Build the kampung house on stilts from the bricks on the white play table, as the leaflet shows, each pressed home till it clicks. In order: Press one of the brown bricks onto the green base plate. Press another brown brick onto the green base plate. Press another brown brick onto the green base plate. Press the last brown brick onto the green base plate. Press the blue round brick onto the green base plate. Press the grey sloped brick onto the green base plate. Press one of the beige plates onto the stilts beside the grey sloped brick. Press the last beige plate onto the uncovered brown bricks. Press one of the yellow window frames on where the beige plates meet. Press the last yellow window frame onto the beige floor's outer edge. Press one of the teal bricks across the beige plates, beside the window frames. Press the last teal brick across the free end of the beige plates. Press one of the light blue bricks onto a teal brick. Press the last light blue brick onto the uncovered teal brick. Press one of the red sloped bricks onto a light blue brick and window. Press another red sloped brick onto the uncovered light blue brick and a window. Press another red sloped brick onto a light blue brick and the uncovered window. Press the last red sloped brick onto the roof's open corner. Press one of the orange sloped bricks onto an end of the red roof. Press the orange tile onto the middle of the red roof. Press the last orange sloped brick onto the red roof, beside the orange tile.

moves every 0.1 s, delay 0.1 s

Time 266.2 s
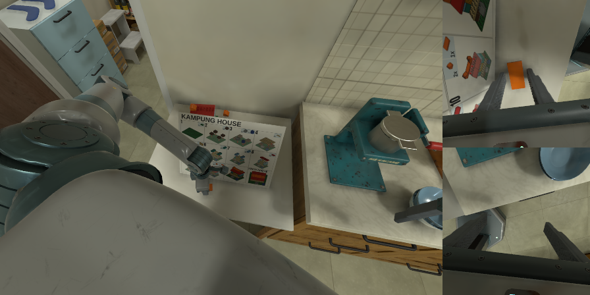C559 R630625257500600500583500444128e657526182 L483699313500600500506500400048e415598350 E534558

L499499499500500500460
L499499499500500500460
L499499499500500500463
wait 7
L499500500
hold
hold
L498492500
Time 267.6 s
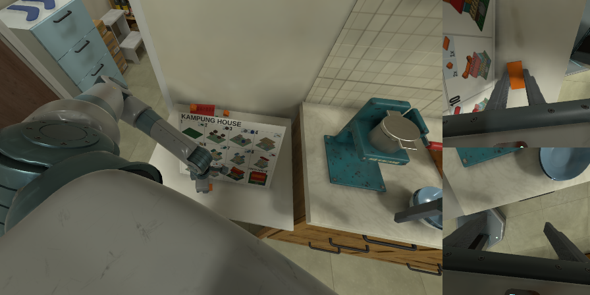C559 R630625257500600500583500444128e657526182 L483699313500600500506500400031e415598350 E534558

L495483501
L483472507
L468467514500501500500
L452468522
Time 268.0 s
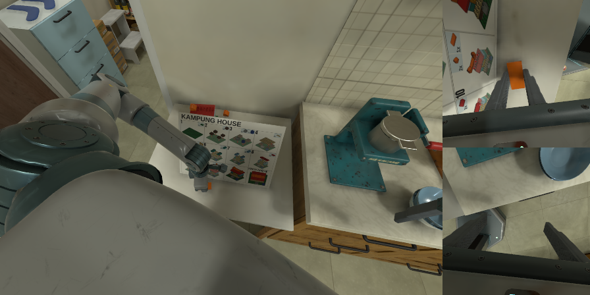C559 R630625257500600500583500444128e657526182 L481694314500600500506500400031e412595351 E534558

L442472526500502500500
L436477529
L434479530500502500500
L436480532
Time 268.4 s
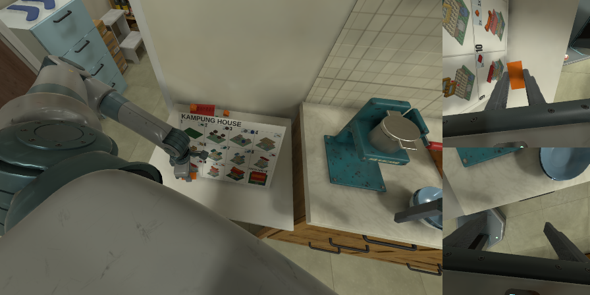C559 R630625257500600500583500444128e657526182 L463684322500600500504500400031e391577346 E534558

L440481535500502500500
L450484542
L463487550501502501500
L480491560501502501500
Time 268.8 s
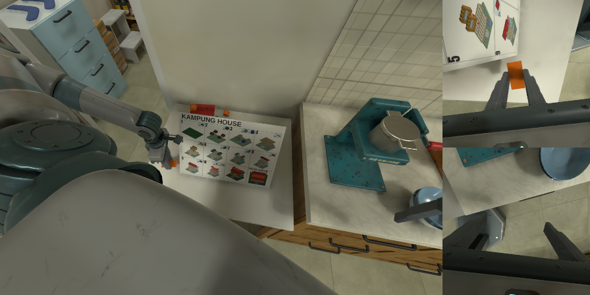C559 R631625257500600500583500444128e658526183 L442678335501600499502499400031e374560333 E534558

L495494567
L506496571500502500500
L513497571501502500500e524509525
L520495570501503500500
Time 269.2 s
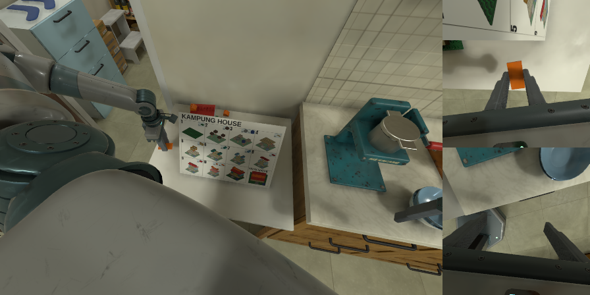C559 R631625257500600500583500444128e658526183 L438675357500600499500499400031e374558334 E534558

L526492568
L534488563501502500500
L540485558501502500500
L546481554501502500500
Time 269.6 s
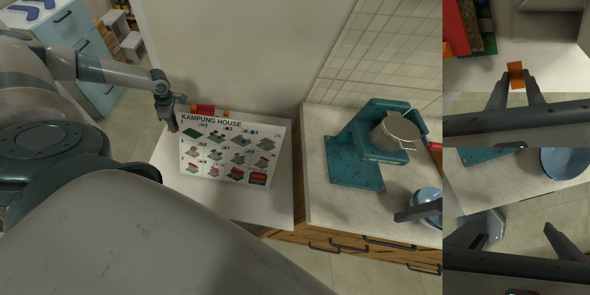C559 R630625257500600500583500444128e658526182 L446674381500600499497499400031e384562343 E534558

L549479551501502500500e549507533
L551480549501502500500e552504532
L550483547
L544492540501501500500
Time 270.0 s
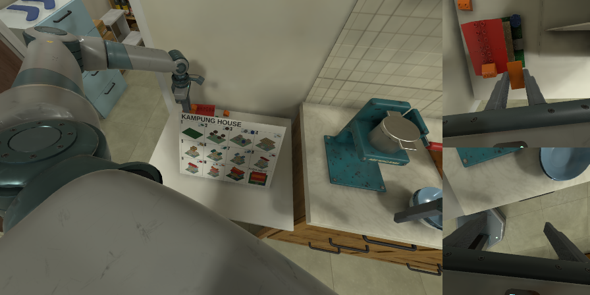C559 R630625257500600500583500444128e658526182 L463667400500600499494499400031e400565354 E534558

L535502532501501500500
L521511520
L510513509
L502510502
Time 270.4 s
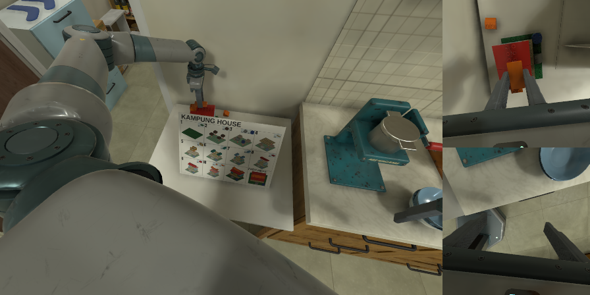C559 R630625256500600500583500444128e657526182 L476667412500600499493499400031e415568361 E534558

hold
hold
hold
hold
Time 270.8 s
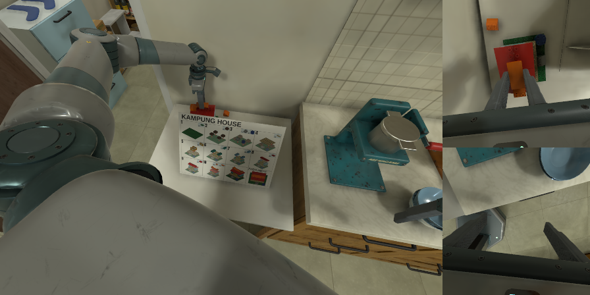C559 R630625256500600500583500444128e657526182 L477670413500600500493500400031e417569362 E534558

hold
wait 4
L500507499
L500515499
L499517498
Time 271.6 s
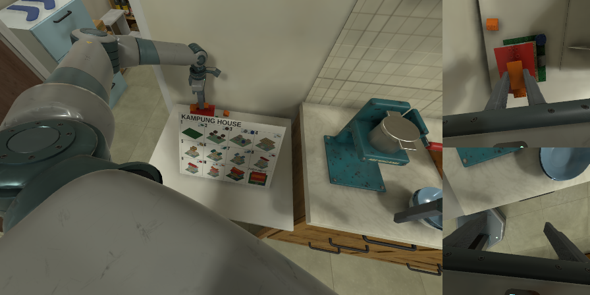C559 R630625257500600500583500444128e657526182 L477671413500600500493500400031e417570362 E534558

L498512499
L498506499
L498504499
L499502498
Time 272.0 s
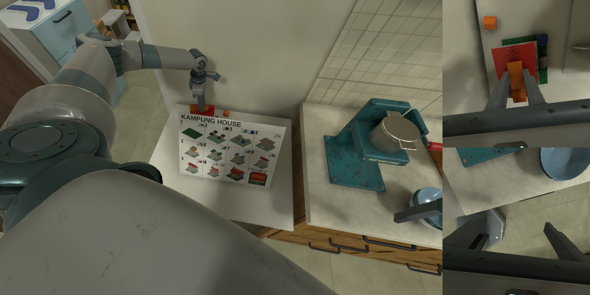C559 R630625256500600500583500444128e657526182 L476676413500600500493500400031e418572361 E534558

L499500497
L498500498
L498500500
L499500502
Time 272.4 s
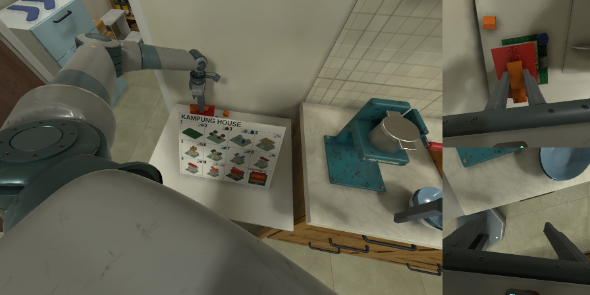C559 R630625257500600500583500444128e657526182 L476676413500600500493500400031e418572361 E534558

L500501502
L500504501
L500508499
L500512498
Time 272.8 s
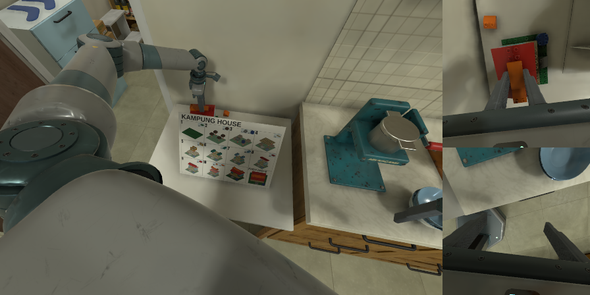C559 R630625257500600500583500444128e657526182 L476676414500600500493500400031e418573362 E534558

L500515498
L500516498
L500512498e507503502
L500507498
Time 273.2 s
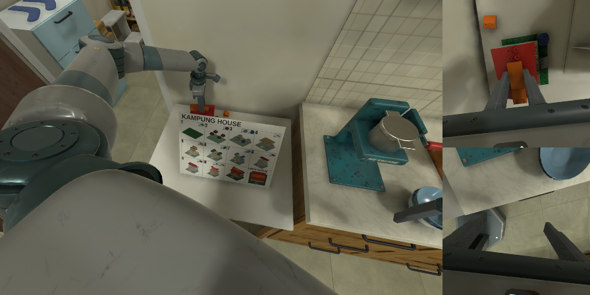C558 R630625257500600500583500444128e657526184 L476677415500600501493501400031e419574363 E534558

L499501498
L499500498
hold
hold
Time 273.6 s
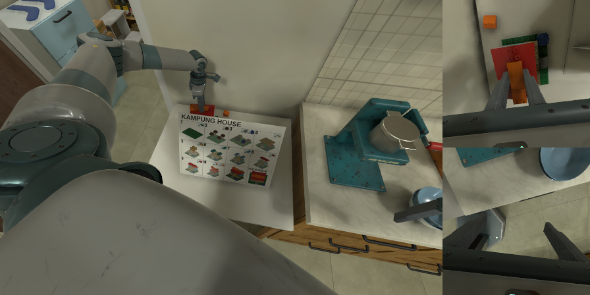C559 R630625257500600500583500444128e657526182 L476677413500600501493501400031e418572362 E534558

L500500498
hold
L500500498499500500510
L500500499499501500508
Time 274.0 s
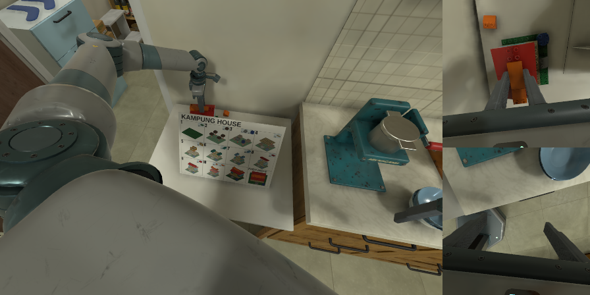C559 R630625257500600500583500444128e657526182 L476677413500600501493501400032e418572362 E534558

hold
L500498499500500500500
L500497499
L501491499500498500500
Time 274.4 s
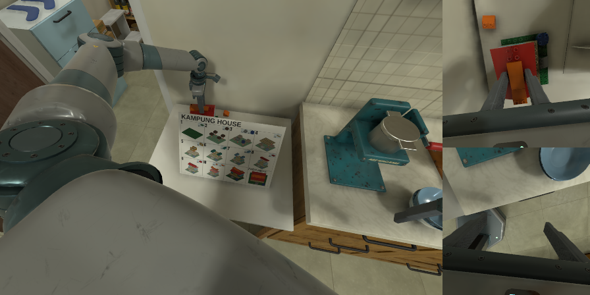C559 R630625256500600500583500444128e657526182 L476677413500600500492500400039e419572362 E534558

L503484500500496499500
L514479502500488499500
L525479504500478498500
L538486506500469497500
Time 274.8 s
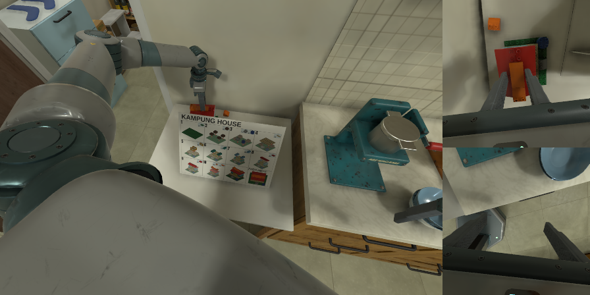C559 R630625256500600500583500444128e658526182 L479672414501600500501500400039e418571362 E534558

L545493508501462496503
L546501509502459496500e534506508
L544505509502458496500
L541509511503458496500
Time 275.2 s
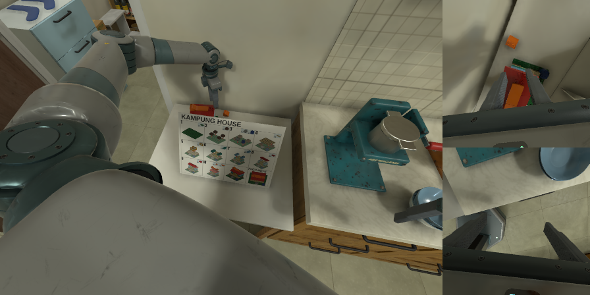C559 R630625256500600500583500444128e657526182 L494670417505600502545500411042e427572364 E534558

L538514511503457497503
L530524512503458497500
L521533513504460498503
L510539510504465498500
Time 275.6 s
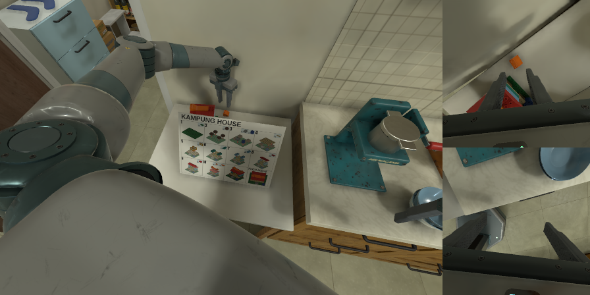C559 R630625256500600500583500444128e657526182 L506676421506600508583500444048e439576366 E534558

L505538508504471498500e526522495
L500530503502480499500
L499521501502488499500
L499511499501495500500
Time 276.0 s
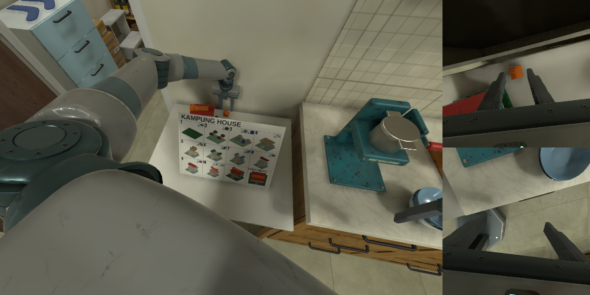C559 R630625256500600500583500444128e657526182 L508689424504599513597500474048e448584364 E534558

hold
hold
hold
L499506500500499500500
L499512500
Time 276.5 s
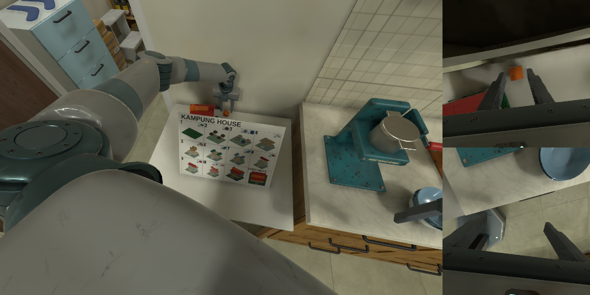C559 R630625256500600500583500444128e657526182 L508691424503599514597500477048e449586364 E534558

L499518499
L500517499
L499513499
L500508499
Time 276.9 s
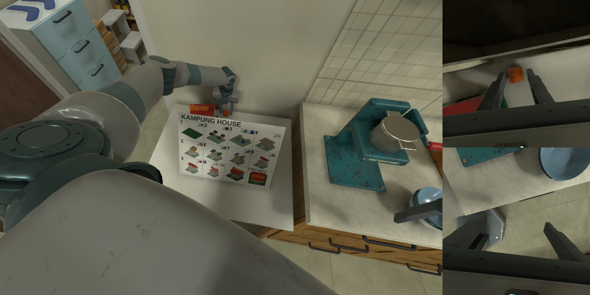C559 R630625256500600500583500444128e657526182 L508697424503599513597500478048e452589362 E534558

hold
hold
L499499500
L499499500500499500460
L499499499500499500460
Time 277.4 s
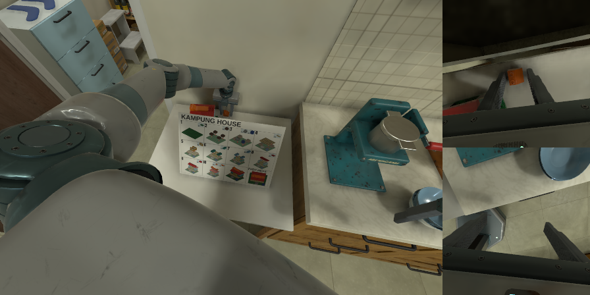C559 R630625256500600500583500444128e657526182 L508699424503599513597500478048e453591362 E534558

L499499499500500500460
L499499499500500500490
L499499499500500499490
L499499499500500499490
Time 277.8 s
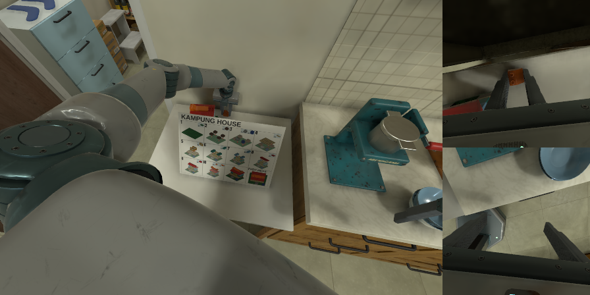C559 R630625256500600500583500444128e657526182 L508699424503599513598500478031e454591362 E534558

hold
hold
L500492499500503500500
L500486498500508500500
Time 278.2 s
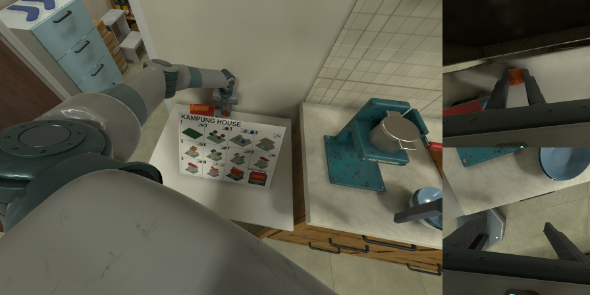C559 R630625256500600500583500444128e657526182 L508699424503599513598500478031e453591362 E534558

L501480494501519500500
L502481489500530500500
L503484484500538500500e484489504
L504488481499542500500e488491503
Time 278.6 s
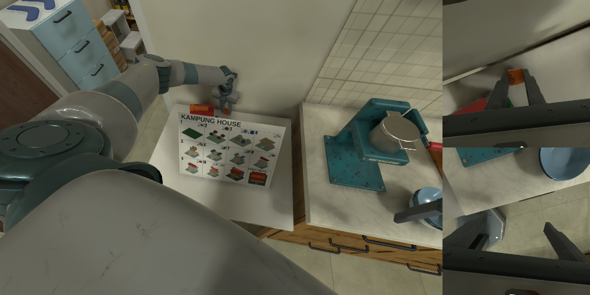C559 R630625256500600500583500444128e657526182 L509693422506599513589500454031e448588363 E534558

L504493480500544500500e490494502
L504496479500545500500
L504499479500545500500
L504500478499545500500
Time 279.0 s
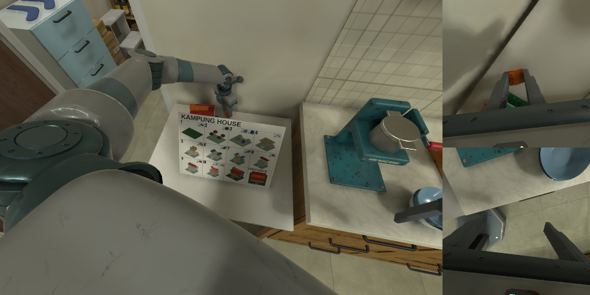C559 R630625256500600500583500444128e657526182 L511691414512599507548500412031e442584364 E534558

L503503479499544500500
L503506480500543500500
L502510483500538500500e508506499
L502512487500532500500e512507499
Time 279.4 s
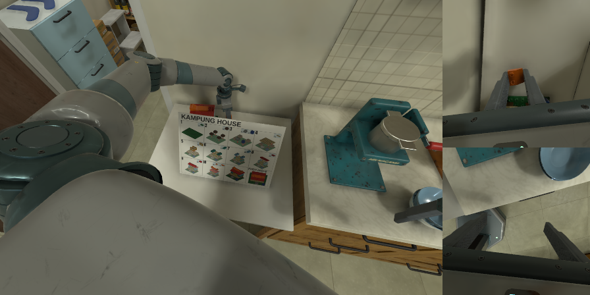C559 R630625256500600500583500444128e657526182 L512692408514599500503500400031e442586363 E534558

L500513492500522500500
L500512496500513500500
L499510498500506500500
L499507499
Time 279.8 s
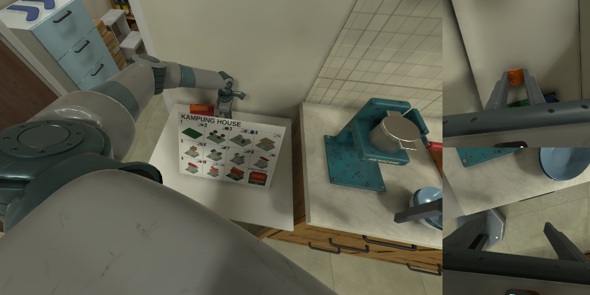C559 R630625256500600500583500444128e657526182 L512697406513599496478499403031e444588363 E534558

hold
L500502499
hold
hold
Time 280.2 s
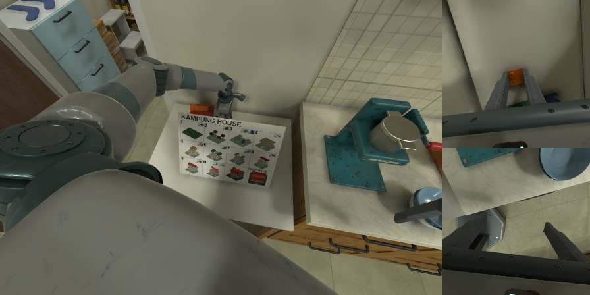C559 R630625256500600500583500444128e657526182 L512699406513599496477499403031e445589362 E534558

hold
L499499499500500500510
L499499499500500500508
hold
hold
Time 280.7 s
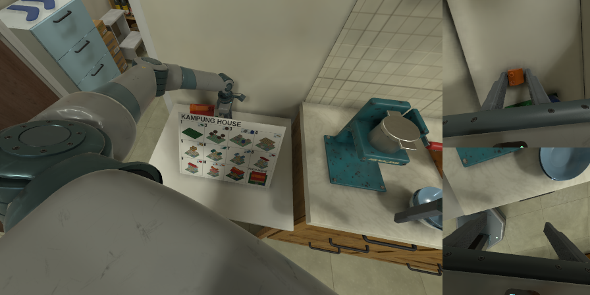C559 R630625256500600500583500444128e657526182 L512699406513599496477499403039e445589362 E534558

L499494500
L500486500
L500480500501494500500
L499479500501482501500
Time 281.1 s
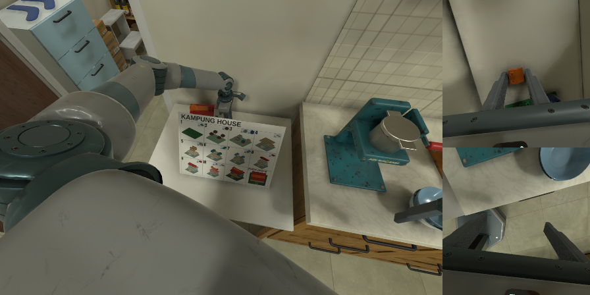C559 R630625256500600500583500444128e657526182 L513695406513599497478500402039e444587363 E534558

L498483500500469503500
L499488500500460503500e502492504
L499492501499456504500e506494503
L499495501499455504500e508496502
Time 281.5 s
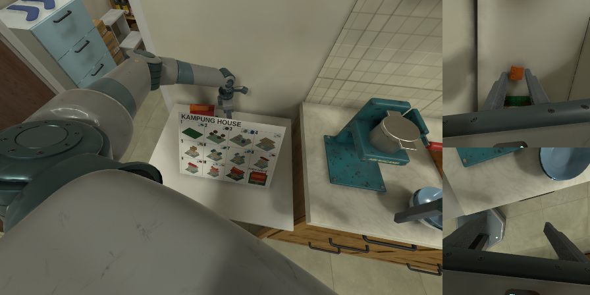C559 R630625256500600500583500444128e657526182 L512691406511599501513500401039e442585364 E534558

L499496501498454504503e511499501
L500495500498454503500
L499496500498454503503
L500497500497454503500
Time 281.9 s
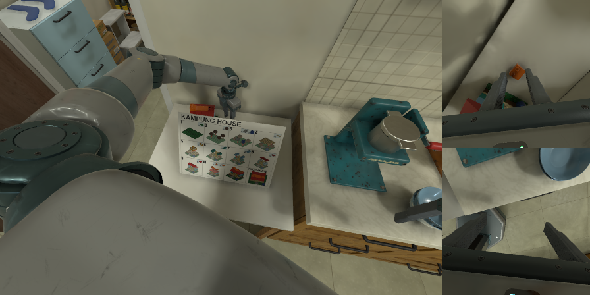C559 R630625256500600500583500444128e657526182 L512690407505600504564500423045e444583364 E534558

L500500499497457502503
L500501500497462502500
L500503499498471501500
L499504499498480501500e510503499
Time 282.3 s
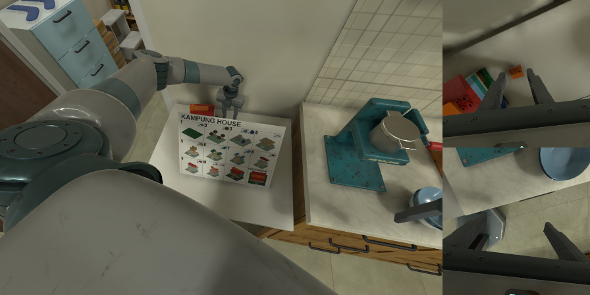C559 R630625256500600500583500444128e657526182 L512690407500600501594500467048e448585364 E534558

L499504498499489500500
L499502499
hold
hold
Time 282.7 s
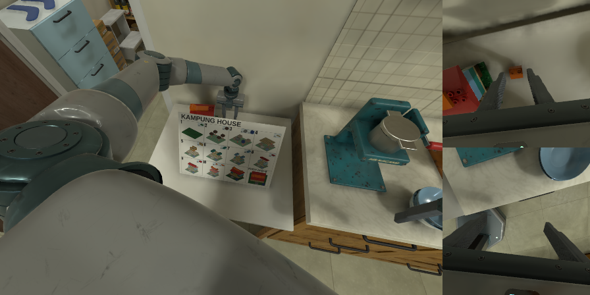C559 R630625256500600500583500444128e657526182 L512691407500600500597500476048e449585364 E534558

hold
L499506500
L499512500
L499517500
L499516499
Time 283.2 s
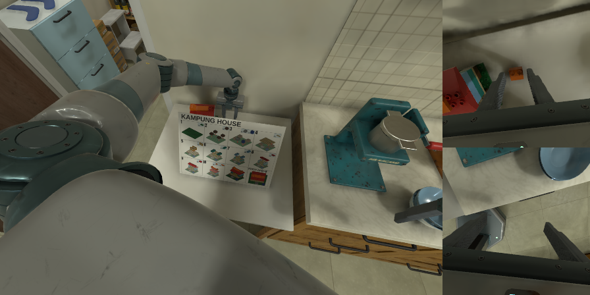C559 R630625256500600500583500444128e657526182 L512694407500600500597500476048e450587363 E534558

L499512499
L499508500
hold
hold
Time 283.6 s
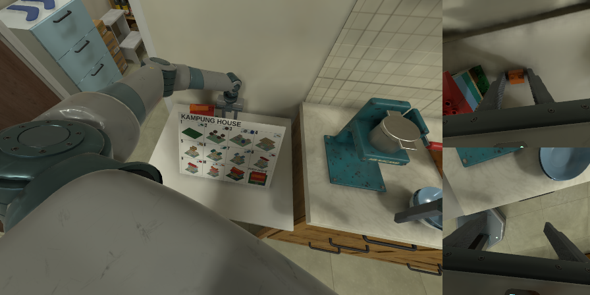C559 R630625256500600500583500444128e657526182 L512699407500600500597500476048e452590362 E534558

hold
L499499499500500500460
L499499499500500500460
L499499499500500500460
L499499499500500500490
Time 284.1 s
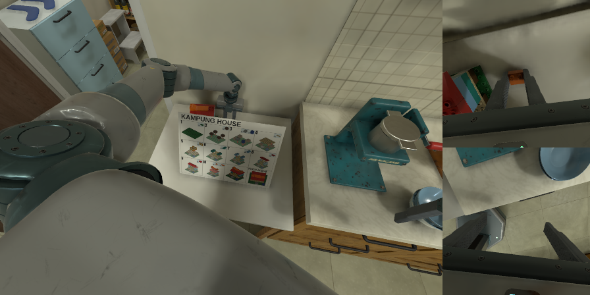C559 R630625256500600500583500444128e657526182 L512699407500600500597500476031e452590362 E534558

L499499499500500500490
L499499499500500500490
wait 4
L499491499500502500500
L498482500500506500500
L495469501500516500500
L490461501500527500500e482475508
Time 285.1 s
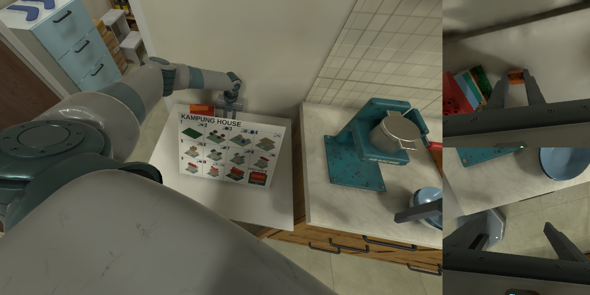C559 R630625256500600500583500444128e657526182 L512696407500600500597500474031e451589362 E534558

L485457502500537500500
L480459503500541500500
L478463504499542500500
L477465504499542500500
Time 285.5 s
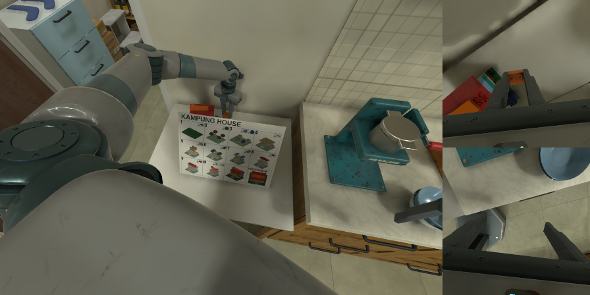C559 R630625256500600500583500444128e657526182 L507681408500600501575500434031e440578365 E534558

L476467505499543500500
L475468505500543500500e478479501
L473470505500540500500
L473474505500536500500
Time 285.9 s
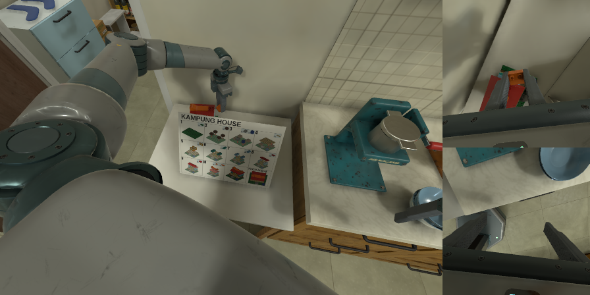C559 R630625256500600500583500444128e657526182 L500671410500600500539500408031e433573366 E534558

L474487504500530500500
L479500504500524500500
L486510502500516501500
L494512501500509501500
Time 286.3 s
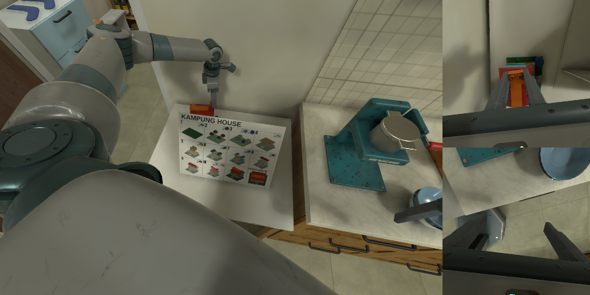C559 R630625256500600500583500444128e657526182 L491666412500600500498500400031e426569365 E534558

L498509500
hold
hold
hold
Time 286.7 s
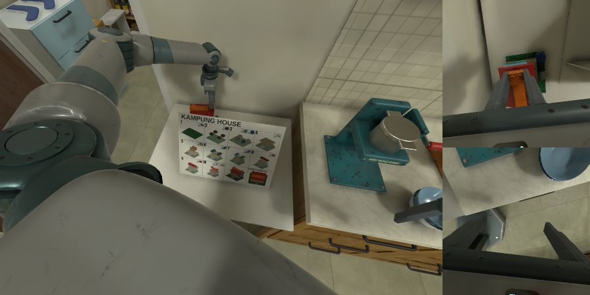C559 R630625256500600500583500444128e657526182 L489669412499600500493500400031e426570364 E534558

hold
hold
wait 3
L499507499
L499514500
